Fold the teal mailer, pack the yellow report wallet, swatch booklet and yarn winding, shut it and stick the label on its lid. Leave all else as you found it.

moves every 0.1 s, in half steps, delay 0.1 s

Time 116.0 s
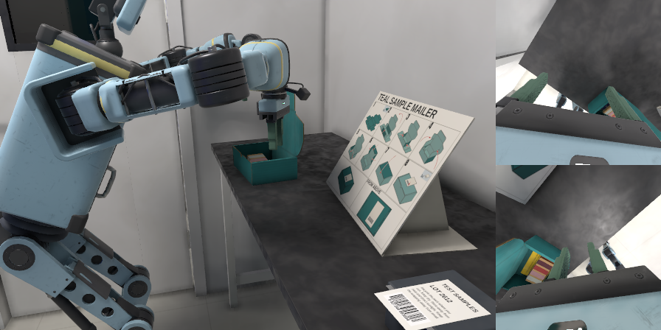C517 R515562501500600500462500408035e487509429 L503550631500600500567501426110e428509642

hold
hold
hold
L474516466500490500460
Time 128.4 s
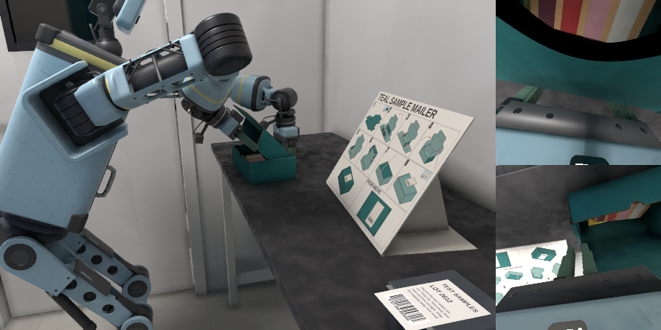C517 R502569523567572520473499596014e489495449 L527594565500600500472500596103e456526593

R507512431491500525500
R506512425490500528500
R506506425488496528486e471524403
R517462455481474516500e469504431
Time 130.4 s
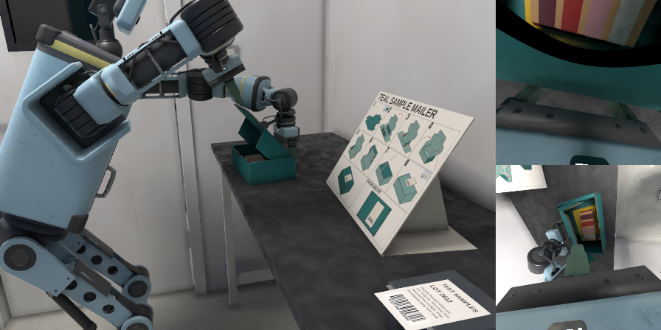C517 R492537540538590521412542479000e484484452 L527594565500600500472500596103e457526593

hold
R508512500500498500500 L494502498498500506500
R516524502 L488502497496500513500
R514526502 L493500496
R506520502
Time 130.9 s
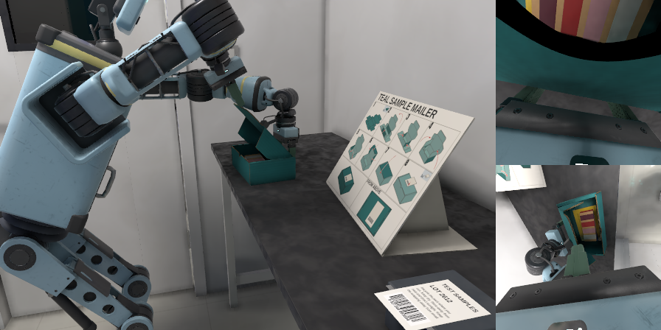C517 R493540540538590521412542478000e484485452 L526595565495600498472500596103e457528591

R498516501
R496520501
R496526499501500498500
R494532498 L500504500499500502500
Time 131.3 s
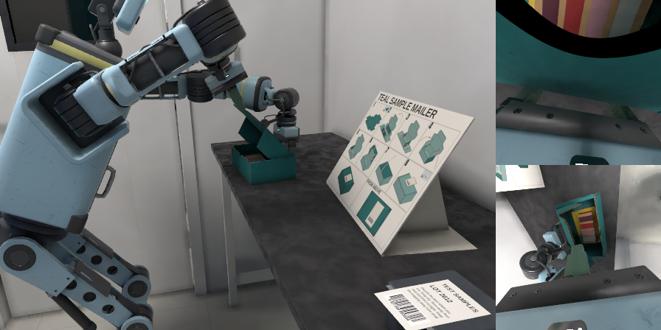C517 R493543540538590521412542478000e485487453 L526594564494600498471500596103e457528590

R492542498501500496500
R490552497501500496500e507512506
R492560498501500496500e508516508
R498562501503500497500e511524511
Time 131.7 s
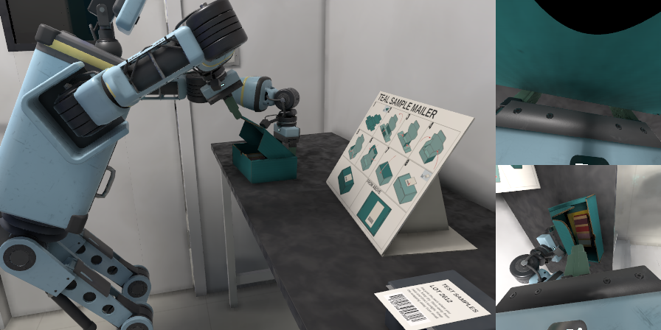C517 R489551539541589521413545479000e486489454 L526594565494600498471500596103e457528589

R503556503504500495500e511524511 L497502497
R505548504502500494500
R506540502502500494500
R508534502
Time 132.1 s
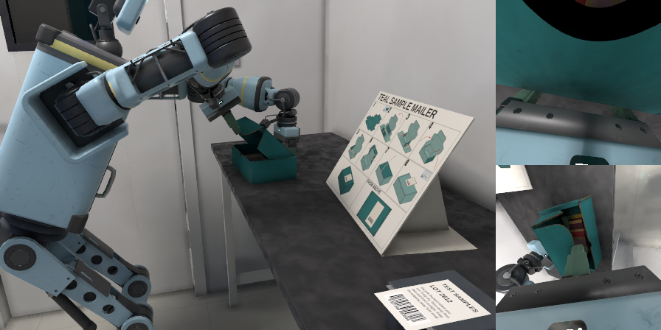C517 R489562539544587522415548479000e489494456 L526594564493600498471500596103e457528589

R510524503501500502500
R512518503502500507500
R513516504505500512500
R513520504508498517500
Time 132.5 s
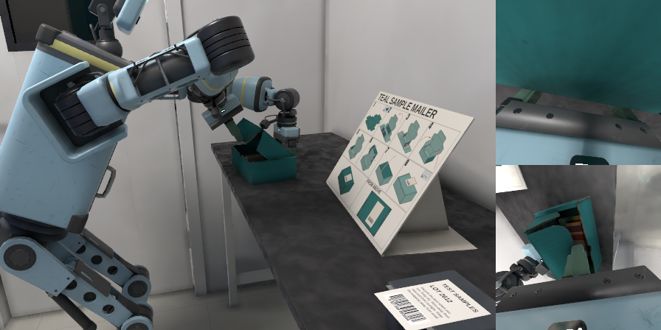C517 R491566539543587523414547480000e490496456 L526594564494600498471500596103e457528589

R512522503507498519500
R508522502505498520500
R504522501503496519500
R502520501503496518500
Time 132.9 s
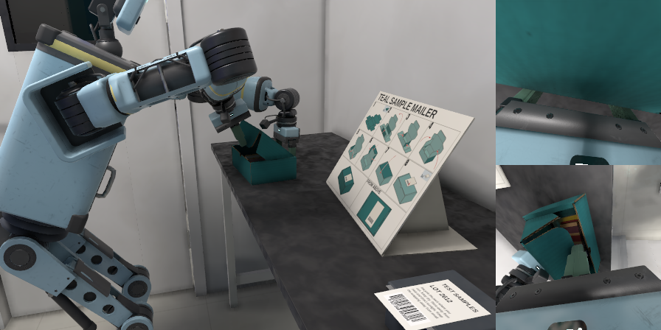C517 R493570540530591528409536481000e491502451 L526594564493600498471500596103e457528589

R502514501503498511500
hold
hold
R502500501500500500500
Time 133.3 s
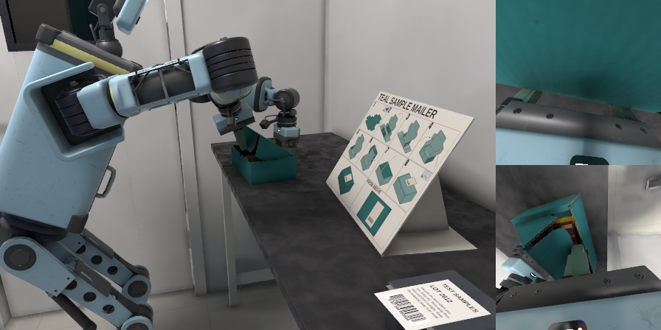C517 R493573540522593531406529480000e492505449 L526594564493600498471500596103e457528589

hold
R502502501
R504506499499498502500
R506512500499496504500
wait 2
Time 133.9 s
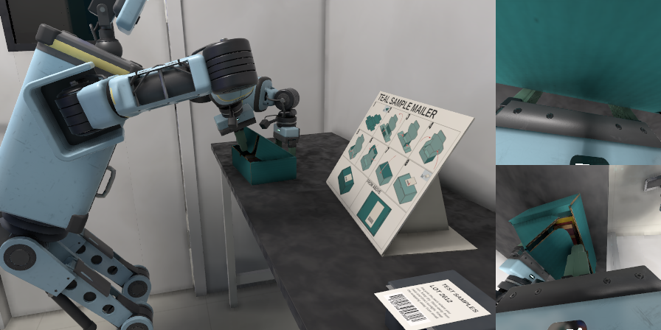C517 R493574540520593531406527478000e492506448 L526594564493600498471500596103e457528589

R502502499
hold
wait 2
R501510498494500500500
R501516498489500503500
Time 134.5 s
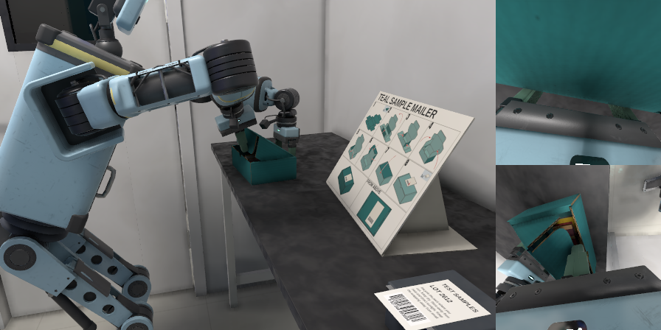C517 R494574540519593530406527478000e492506448 L526594564493600498471500596103e457528589

R500518500489498503500
R502518501491498504500e502500523
R500518500491500504500e501496519
R502516501493500504500
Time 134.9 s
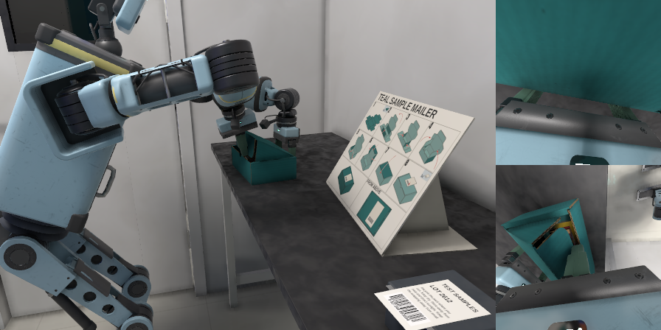C517 R493578540516596523406522475000e492506452 L526594564493600498471500596103e457528589

R500512500
hold
hold
hold
L504502501503500488500
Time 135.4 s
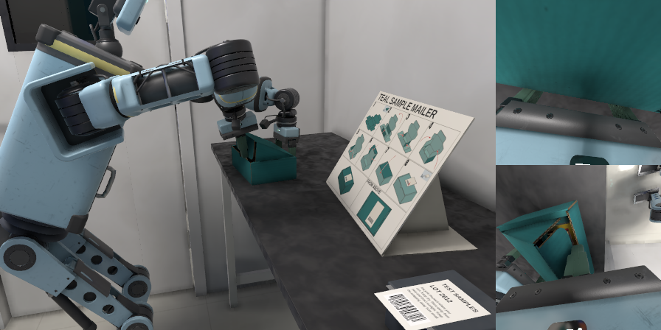C517 R493579540515597521406520474000e492506454 L526594564493600498471500596103e457528589

L508504502506498479500
L509506505507498475500
L510512503506498479500
L506510502503500488500
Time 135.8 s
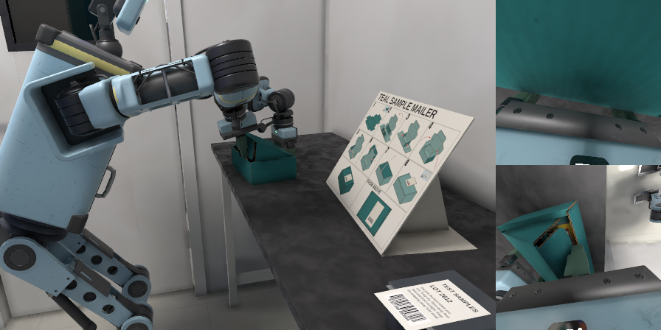C517 R493579540515597521406520474000e492506454 L527595565506600502470500595103e456525597

L502506501501500496500
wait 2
L500510500
L502516501
R498504499
